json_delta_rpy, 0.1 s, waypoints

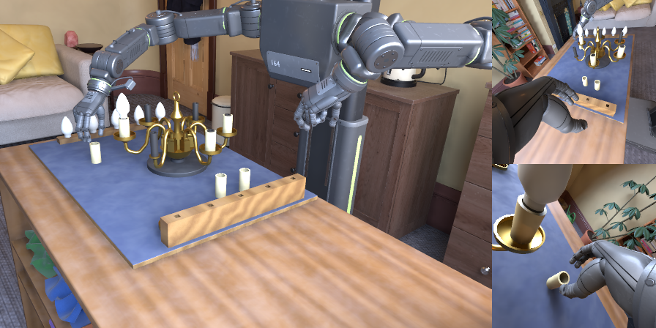R 603 -281 94, 1 0 -100, 92 40 1, 42, tips 13 12 105, 20 67 106, 5 67 105, -8 34 55, -17 33 50. L 396 313 250, -40 -17 -90, -65 74 14, 37, tips 12 -14 105, 20 -64 106, 5 -64 106, -9 -34 55, -18 -33 50. Base. Camera 1094 820 521, -64 -65 -40, -73 69 4

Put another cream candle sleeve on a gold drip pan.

{"right": {"position": {"x": 0.0, "y": 0.0, "z": -10.0}, "thumb": {"thumb_x": -0.1, "thumb_y": -0.1, "thumb_z": 0.0}, "index": {"index_x": 0.0, "index_y": 0.4, "index_z": 0.0}, "middle": {"middle_x": 0.0, "middle_y": -0.6, "middle_z": 0.0}, "ring": {"ring_x": 0.7, "ring_y": 0.1, "ring_z": -0.1}, "little": {"little_x": -0.5, "little_y": 0.0, "little_z": 0.0}}, "left": {"position": {"x": -0.5, "y": -0.6, "z": 0.2}, "rotation": {"roll": -0.1, "pitch": 0.0, "yaw": 0.0}, "grip": 0.45, "thumb": {"thumb_x": 0.1, "thumb_y": 0.0, "thumb_z": 0.0}, "ring": {"ring_x": -0.1, "ring_y": 0.4, "ring_z": -0.5}, "little": {"little_x": 0.2, "little_y": 0.0, "little_z": 0.1}}, "base": {"forward": -0.1, "left": 0.0, "turn_left": 0.0}}
